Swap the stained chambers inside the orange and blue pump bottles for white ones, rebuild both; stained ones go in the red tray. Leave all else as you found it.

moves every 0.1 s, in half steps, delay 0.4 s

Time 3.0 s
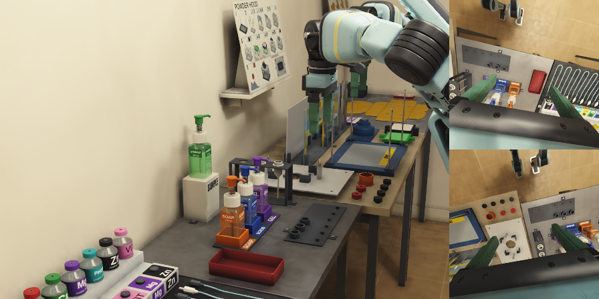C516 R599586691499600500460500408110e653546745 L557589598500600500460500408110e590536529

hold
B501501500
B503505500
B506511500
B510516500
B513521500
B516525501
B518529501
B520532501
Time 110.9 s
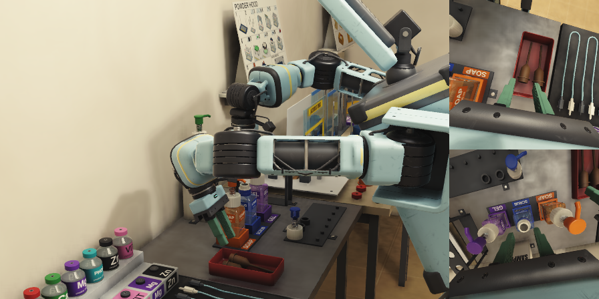C516 R512631649500600499460499408040e573570696 L501659594541590483462499408036e506587536

R566492582501500498514 L567484518502468519505
R566492579 L563484522502468519500
R566494579500500500514e580504555 L560488528503468517504
R565494581500500500500e584504551 L560492536501468516500
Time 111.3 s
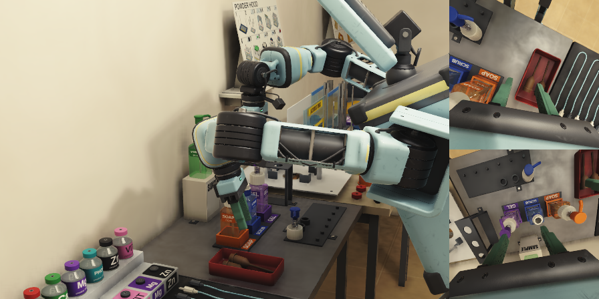C516 R521619660499600500460499408067e582562703 L513651597527596493481498402047e507575528

R563494580501500498512e582506543 L557494546500466513503
R559494574 L552500557499464511500
R554494567500500500504 L547502568499464511500
R539496548 L541504574498464508500
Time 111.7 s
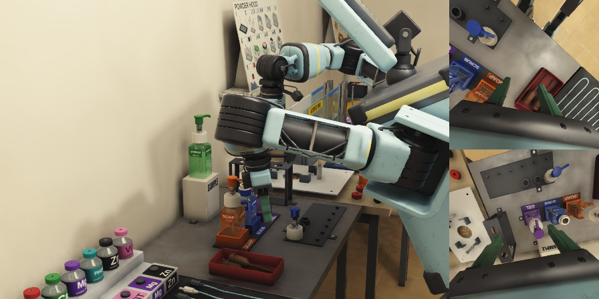C516 R535618677499600500460499408095e599563717 L527648602514599499505499400056e509568529

R523498529 L540506578497464505504e526492596
R509498513 L539506575497466505500e531492591
R503500504 L534506566499470506500e532492579
L525504548500478504500e524498554
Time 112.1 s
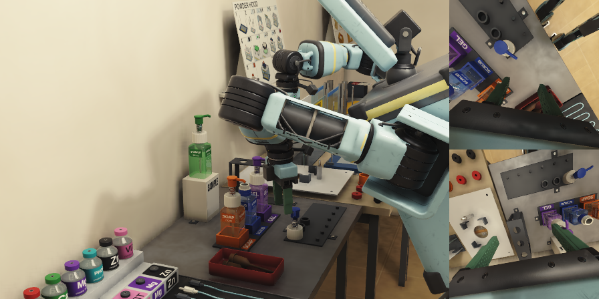C516 R547616693499600500460499408110e616565725 L538648615505600501530499405059e511562545

L514504529499486502500
L507500512
L503500504502498501500
hold
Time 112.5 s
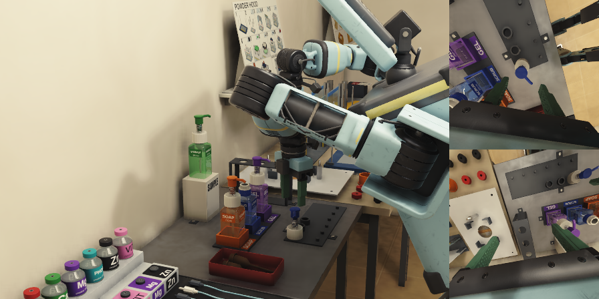C516 R549616695499600500460500408110e620566727 L545649630500600500552500414063e517561564

L498500499500500500500
hold
hold
L498514499
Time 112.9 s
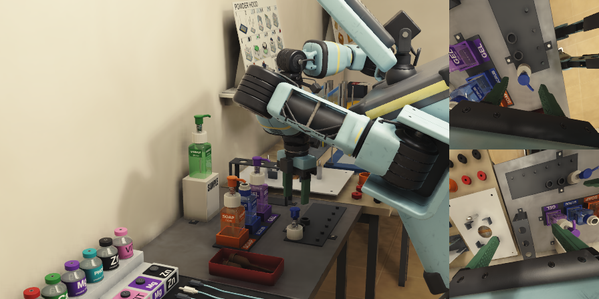C516 R549616695500600500460500408110e620567727 L547649633500600500556500417063e519561569

L498530499
L498556499
L498578499500500500495
L501590498e498548526
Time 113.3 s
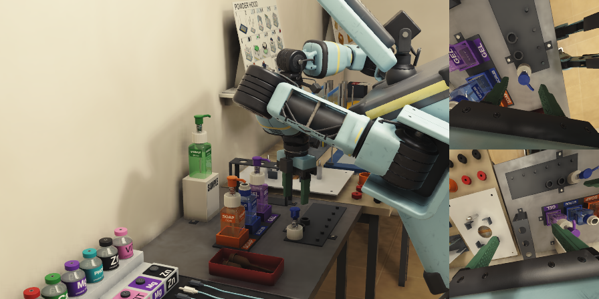C516 R549616695500600500460500408110e620567727 L547650633500600500555500417063e519561569

L500586500e503548526
L500566500e501536516
L501542498
L500518500
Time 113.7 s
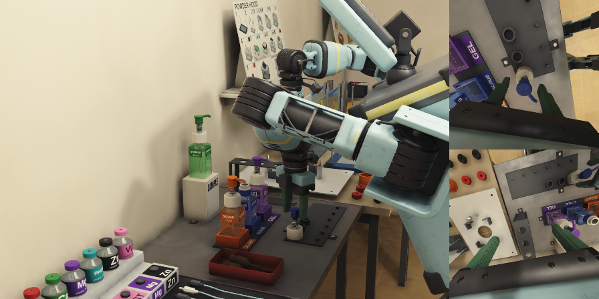C516 R549616695500600500460500408110e620567727 L546663633500600500555500417058e518568571

L500506500500500500497
hold
L500498500500500500475
hold
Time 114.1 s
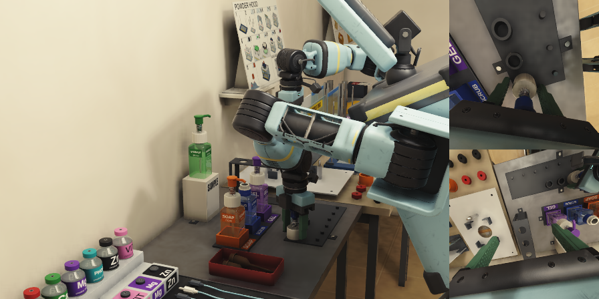C516 R549616695499600500460500408110e620566727 L546676632500600500555500417058e519576575

hold
hold
hold
hold
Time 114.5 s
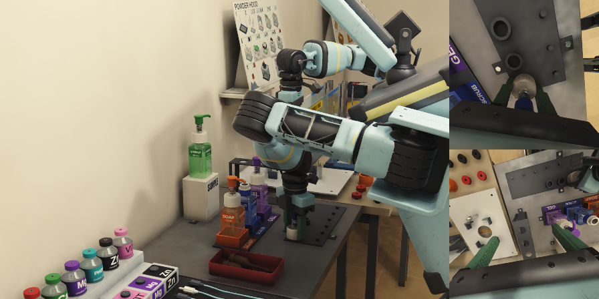C516 R549616695500600500460500408110e620566727 L546676632500600500555500417043e519576575

L500488500500492500500
L500474500500482500500
L500452500500480500500
L500434500500480500500
L500414500500480500500e504446479
L500404500498480499500e507438477
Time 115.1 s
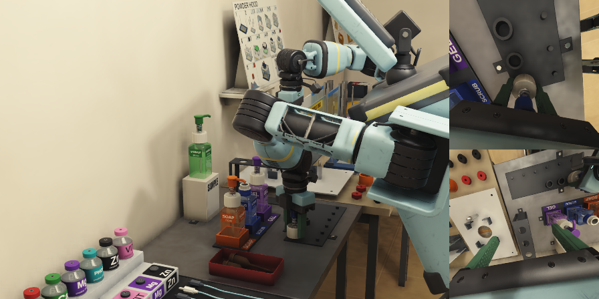C516 R549616695500600500460500408110e620566727 L546674633500600500559500419043e519576575

L498398499498480499500e507440472
L495400502500480500500e507448472
L479404507500480500500e507454472
L459412515500480500500e506466479
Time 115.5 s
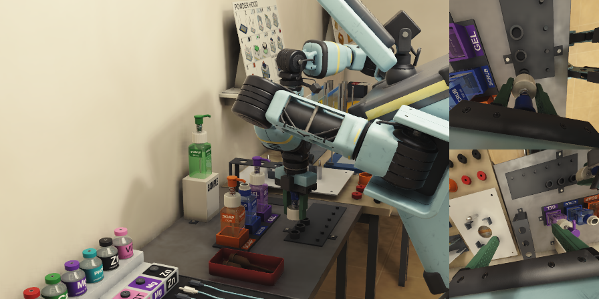C516 R549616695500600500460500408110e620566727 L546658633499600500570500429043e519567572

L438428525500480500500e504478484
L422448531500480500500e502494496
L412462533500480500500e497510505
L410470533500480500500e500512513
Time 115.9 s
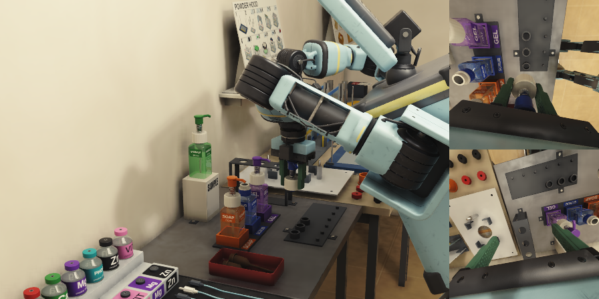C516 R550616695500600500460500408110e620566727 L543637634500600500580500440043e520555566

L417474533500480500500
R500500500 L428478529500480500500
L447484521499480502500
L467490513499482502500
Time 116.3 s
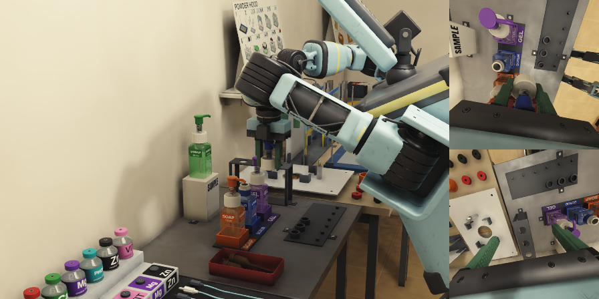C516 R549616695500600500460500408110e620567727 L526626640500600500588500453043e521554564

L484496505
L495498502502496501500
hold
hold
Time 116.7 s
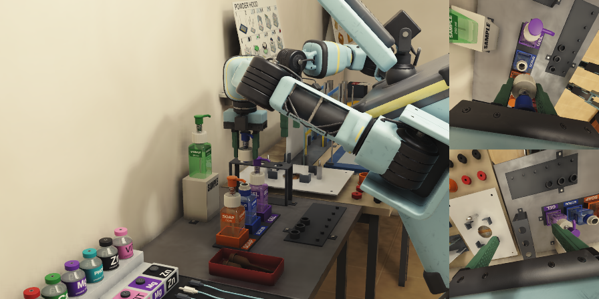C516 R549616695500600500460500408110e620566727 L513622645500600500594500467043e521557569

L503512504
L503528508
L505556513
L504574515e497534519
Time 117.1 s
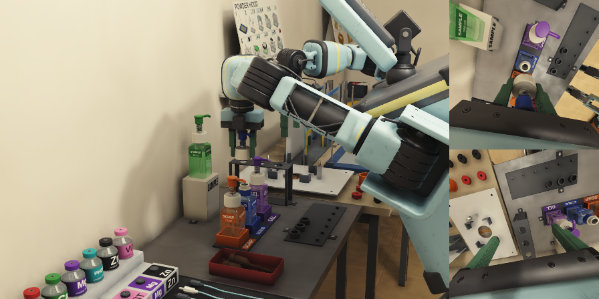C516 R549616695500600500460500408110e620566727 L511622646500600500595500470043e522557569

L505576509e497532519
L501566503e495530511
L500550500e494526504
L500536500e496520504
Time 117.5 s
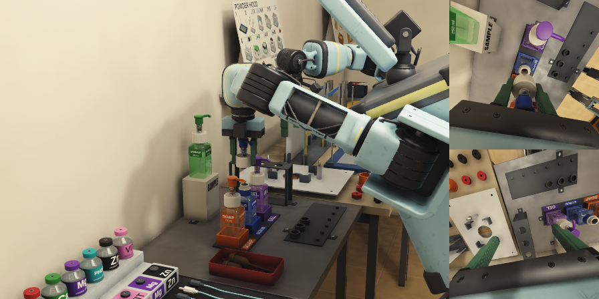C516 R549616695500600500460500408110e620566727 L512630648500600500595500470043e521560571

L500524500e500508504
L500516500e500506504
L500510500
L500512500
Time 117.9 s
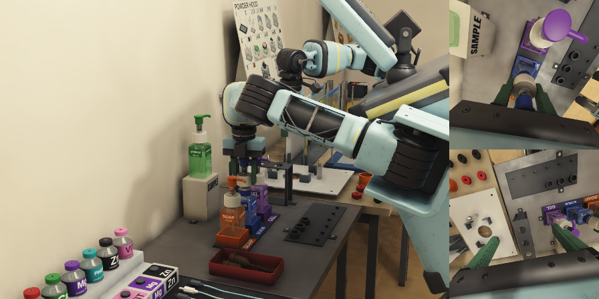C516 R549616695500600500460500408110e620566727 L512643649500600500595500470043e520567574

hold
hold
hold
L500502500500546500504
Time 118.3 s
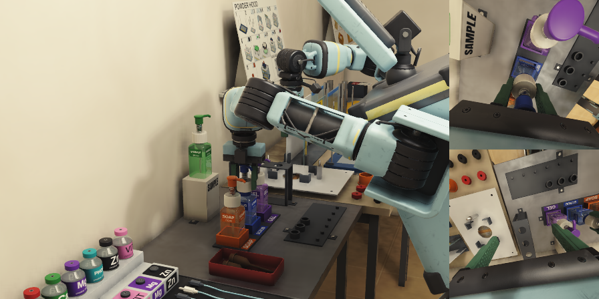C516 R549616695500600500460500408110e620566727 L512646649500600500595500470043e520569575

L500502500500590500500
L498502499500610500500e495514497
L498502499500610500500
L498502499501610503500
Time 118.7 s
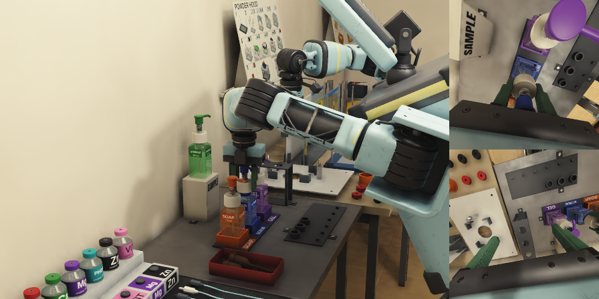C516 R549616695500600500460500408110e620566727 L512647649500600500594500467043e520569575

L499502497501610503500e493516496
L498502499499610502500
L498502499499608502500e497512501
L498502499499608502500
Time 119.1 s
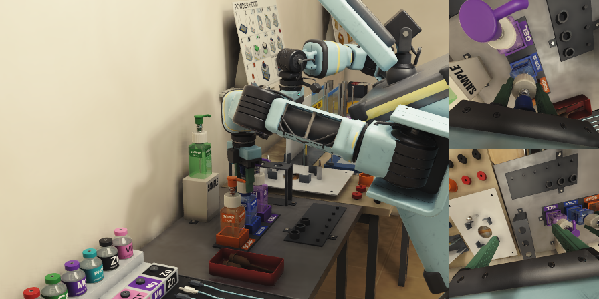C516 R549616695500600500460500408110e620566727 L512647649500600500542500409043e519573574

L499502497501610503500e496512500
L499502497501612503500
L498502499499610502500e498512499
L498504499499608502500
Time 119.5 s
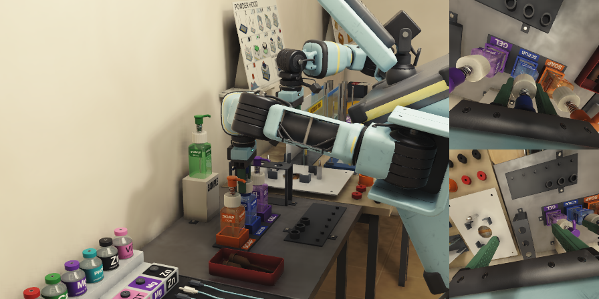C516 R549616695500600500460500408110e620566727 L512647649500600500464500407043e517576573

L500504500499608502500e500506500
L500502500499610502500
L500502500499610502500
L498502499499612502500e499508497
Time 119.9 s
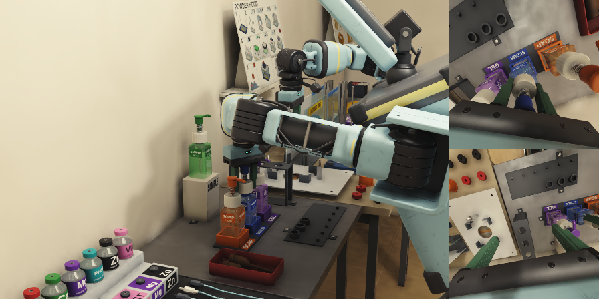C516 R549616695500600500460500408110e620566727 L512647649500600500407500462043e517579572

L498502499500610500500
L498502499500610500500e499506497
L500502500501612503500
L501504498501610503500
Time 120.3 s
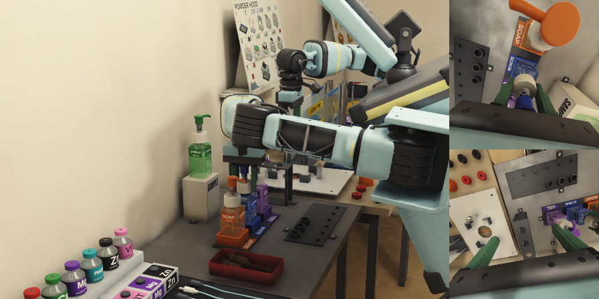C516 R549616695500600500460500408110e620566727 L512647649500600500409500541043e516581572

L498502499499610502500e500506500
L498502499500610500500
L498502499500610500500e500502500
L500502500501610503500
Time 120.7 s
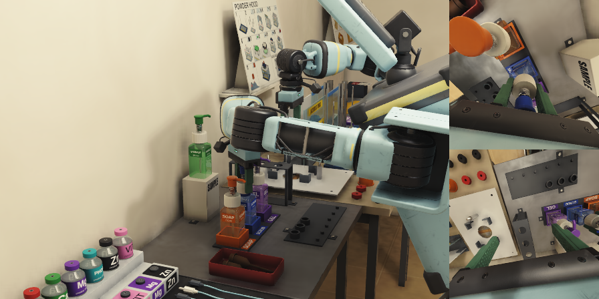C516 R549616695500600500460500408110e620566727 L512647649500600500467500594043e516582572

L500502500501612503500
L498502499499612502500e500506500
L498502499500602500510
L498502499500564500500
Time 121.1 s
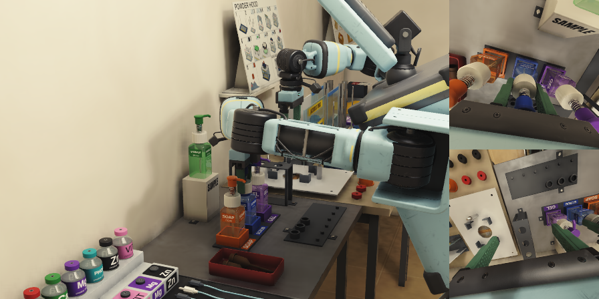C516 R549616695500600500460500408110e620566727 L512647649500600500545500589043e516584572

L500502500500524500500
hold
L502500501500492500500
L500500500500454500500e501492503
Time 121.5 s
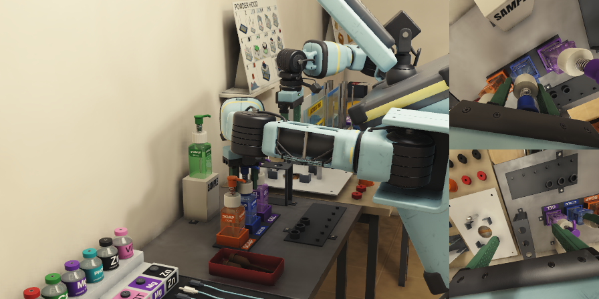C516 R549616695500600500460500408110e620567727 L512648649500600500594499533053e515585571

L500500500500414500500
L500498500500394500500
L500500500498390499500e502494501
L500500500498388499500
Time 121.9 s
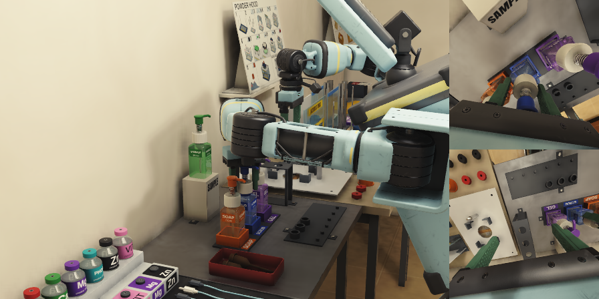C516 R549616695500600500460500408110e620567727 L512648649500600500594500535053e515586571

L500500500500390500500e501492503
L502500501501388498500
L500500500501388498500e501490503
L500500500498390499500
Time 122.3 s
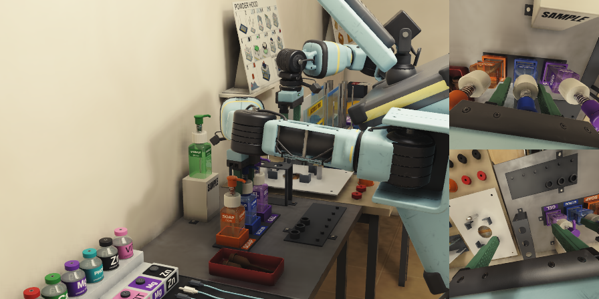C516 R549616695500600500460500408110e620566727 L512648649500600500543500590053e516584572

L500498500498390499500
L500500500499390497500e502490501
L500502500500390500500
L500500500500388500500
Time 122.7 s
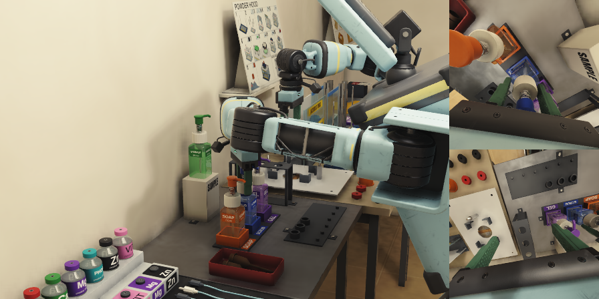C516 R549616695500600500460500408110e620566727 L512648649500600500463500593053e516583572

L503500499498388499500e502494501
L500500500499390497500
L499500502500390500500e504486502
L500500500500390500500
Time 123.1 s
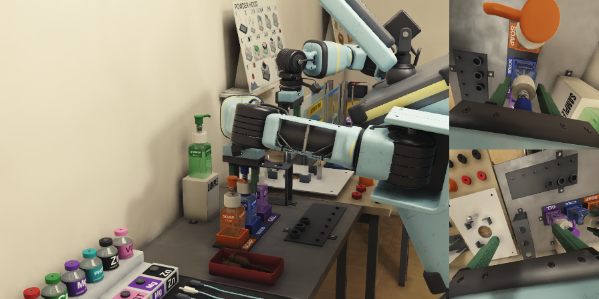C516 R549616695500600500460500408110e620566727 L512648649500600500407500537053e516581572

L500500500500390500500
L500500500501388498500e502490501
L500500500501390498500
L500500500499390497500e504486504
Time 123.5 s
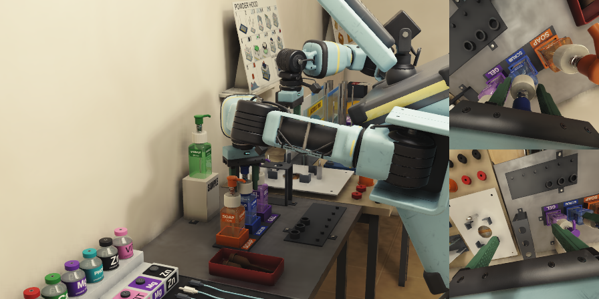C516 R549616695500600500460500408110e620566727 L512648649500600500409500458053e517579572

L500502500498390499500
L500498500498388499500
L500498500500390500500e504486504
L500500500500390500500
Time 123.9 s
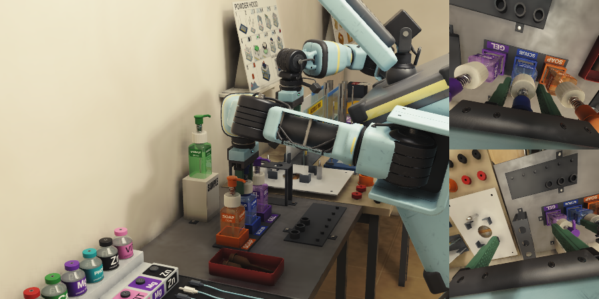C516 R549616695500600500460500408110e620566727 L512648649500600500468500405053e517577573

L500500500500390500500e507480504
L502500501501390498500
L500500500501398498500
L501502498498436499500e503492504
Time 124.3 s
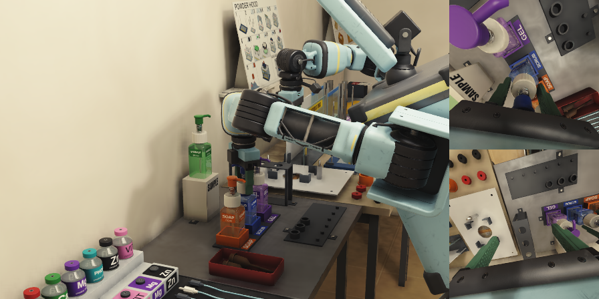C516 R549616695500600500460500408110e620567727 L512648649500600500548500412053e518574574

L500500500500476500500
L500500500500496500500
L498500499500500500483
hold
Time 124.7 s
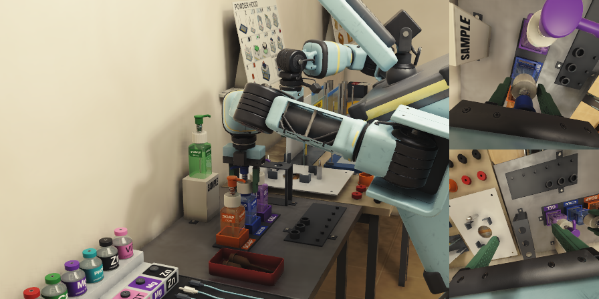C516 R549616695500600500460500408110e620566727 L512648649500600500595500469053e519571574

L500500500
hold
hold
hold
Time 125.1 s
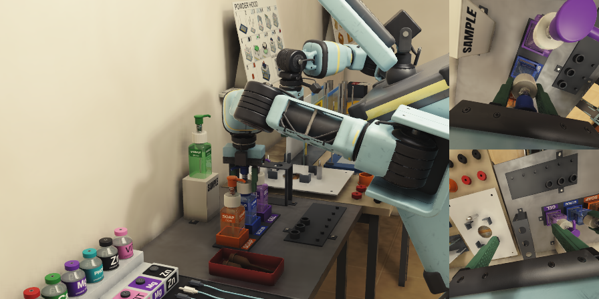C516 R549616695500600500460500408110e620566727 L512648649500600500596500474043e520571575

L500500500500546500500
L500500500500590500504e496510496
L498500499502608501500
L498500499501612503500
L500500500499610502500e496514498
L500502500499610502500
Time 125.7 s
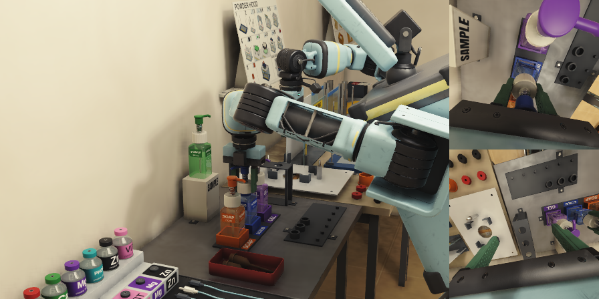C516 R549616695500600500460500408110e620566727 L512648649500600500588500453043e519572574

L498500499499610502500e497512501
L498500499500610500500
L499502497500610500500e498506499
L499502497499612502500
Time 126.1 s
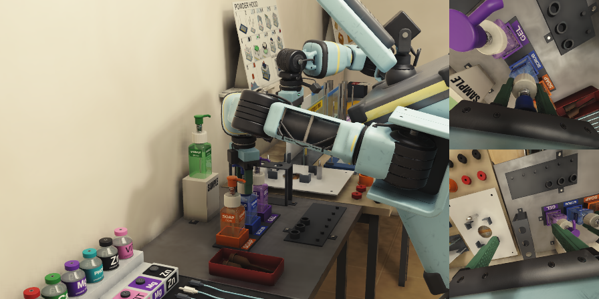C516 R549616695500600500460500408110e620567727 L512648649500600500526500404043e518575573

L501502498499612502500
L501502498499610502500e498512499
L499502497499610502500
L499502497499610502500
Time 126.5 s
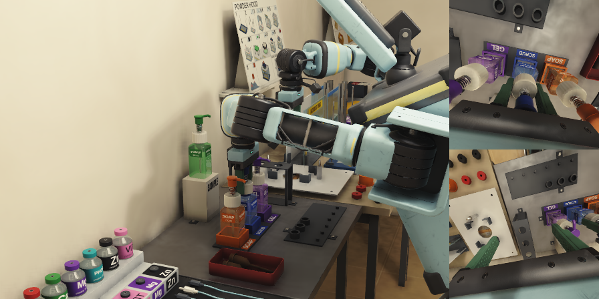C516 R549616695500600500460500408110e620567727 L512648649501600501447501415043e517577573

L501502498499612502500e499510502
L501502498499612502500
L499502497499610502500e500504500
L498502499499612502500
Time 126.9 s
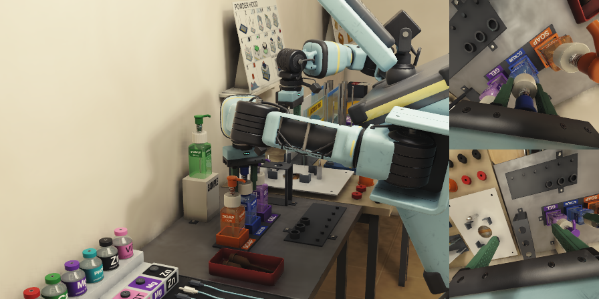C516 R549616695500600500460500408110e620566727 L512648649500600501402501480043e516580572

L498502499499610502500
L498502499499612502500e501504503
L498502499499610502500
L498502499499612502500
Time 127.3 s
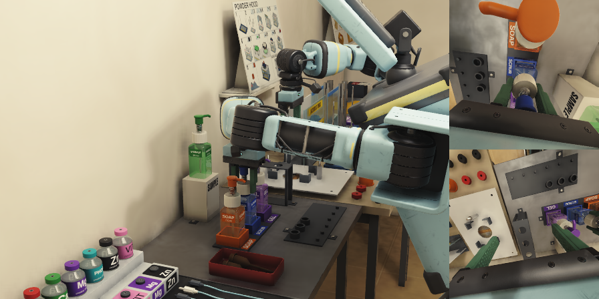C516 R549616695500600500460500408110e620566727 L512648649500600501418500558043e516582572

L498502499501610503500e499506502
L499502497501610503500
L498502499501612503500e499502497
L498502499499612502500
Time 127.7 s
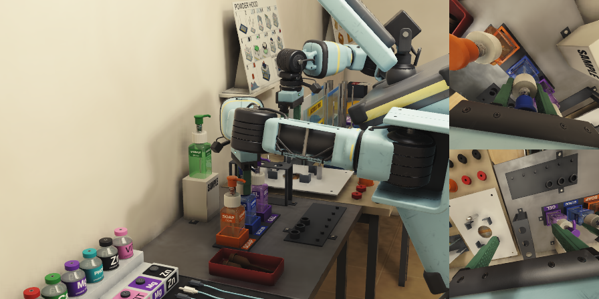C516 R549616695500600500460500408110e620566727 L512648649501600500487500599043e516583572

L498502499499612502500
L498502499499604502510e501502498
L498500499499564502500
L500500500500524500500
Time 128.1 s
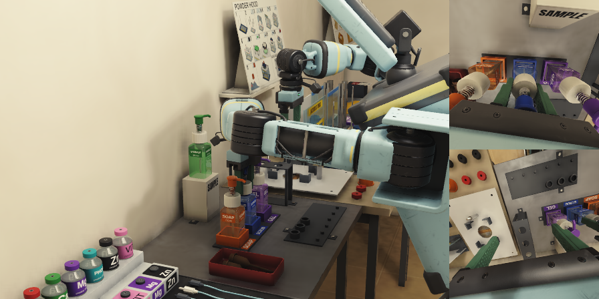C516 R549616695500600500460500408110e620566727 L512648649500600500563499577043e515585571

hold
L502500501500492500500
L502500501500454500500
L500500500500414500500e500494500
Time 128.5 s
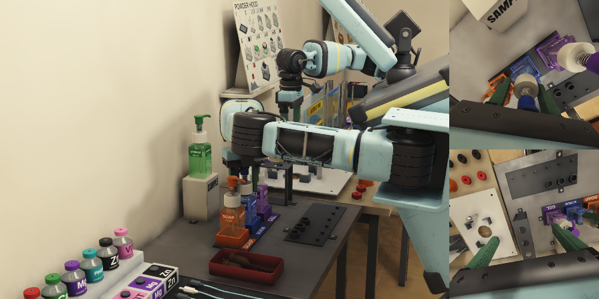C516 R549616695500600500460500408110e620566727 L512649648500600500596500529053e516586572

L500500500500394500500
L500498500500388500500
L500500500498388499500e502494501
L500500500499390497500
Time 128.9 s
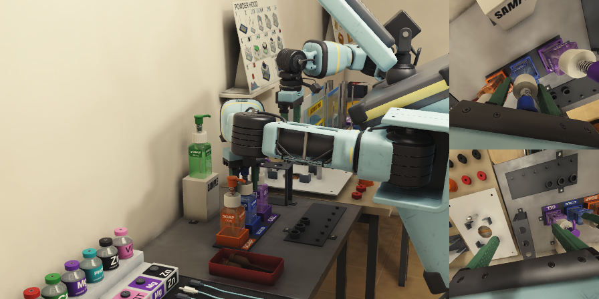C516 R549616695500600500460500408110e620566727 L512649649500600500587500549053e516586572

L499500502500390500500e502490501
L500500500500390500500
L500500500498390499500e503490499
L500500500499390497500
